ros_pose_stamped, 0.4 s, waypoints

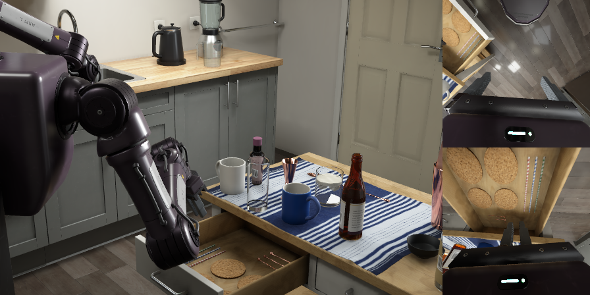R 459 -357 176, 24 -37 -90, 66 74 -14, 12. L 509 -47 349, 0 0 -100, 0 100 0, 110. Camera -965 -513 882, 94 6 -34, 7 -100 1
right_pose: {position: {x: 0.4592, y: -0.3567, z: 0.1762}, orientation: {x: 0.331, y: 0.916, z: -0.138, w: 0.178}}
right_gripper: {position: 0.0124}
left_pose: {position: {x: 0.5089, y: -0.0472, z: 0.3495}, orientation: {x: 0.000, y: -1.000, z: -0.001, w: 0.001}}
left_gripper: {position: 0.1100}

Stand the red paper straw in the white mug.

right_pose: {position: {x: 0.5023, y: -0.3816, z: 0.1537}, orientation: {x: 0.365, y: 0.927, z: -0.052, w: 0.062}}
left_pose: {position: {x: 0.5099, y: -0.0474, z: 0.3489}, orientation: {x: 0.000, y: -1.000, z: 0.000, w: 0.000}}
